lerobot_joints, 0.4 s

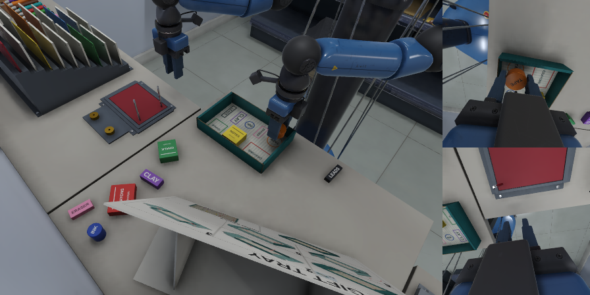R joints 28 -4 108 0 -104 -25, 372 -371 888, 1 0 -100, -6 -100 0, 26. L joints -42 -1 99 0 -99 128, 341 -19 858, -1 0 -100, 100 -6 -1, 42. Torso joints 771. Base. Camera 818 134 1384, -50 -35 -79, -62 79 4
{"right_j1.pos": 28.1, "right_j2.pos": -3.8, "right_j3.pos": 107.8, "right_j4.pos": 0.2, "right_j5.pos": -103.7, "right_j6.pos": -24.7, "right_grip.pos": 28, "left_j1.pos": -41.7, "left_j2.pos": -0.6, "left_j3.pos": 98.8, "left_j4.pos": 0.3, "left_j5.pos": -98.7, "left_j6.pos": 128.4, "left_grip.pos": 45, "t1.pos": 771.1, "forward.pos": 0.0, "left.pos": 0.0, "turn_left.pos": 0.0}

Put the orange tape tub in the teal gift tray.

{"right_j1.pos": 28.1, "right_j2.pos": -3.9, "right_j3.pos": 107.8, "right_j4.pos": 0.2, "right_j5.pos": -103.7, "right_j6.pos": -24.7, "right_grip.pos": 28, "left_j1.pos": -42.0, "left_j2.pos": -1.2, "left_j3.pos": 92.8, "left_j4.pos": 0.3, "left_j5.pos": -91.3, "left_j6.pos": 128.7, "left_grip.pos": 61, "t1.pos": 771.2, "forward.pos": 0.0, "left.pos": 0.0, "turn_left.pos": 0.0}
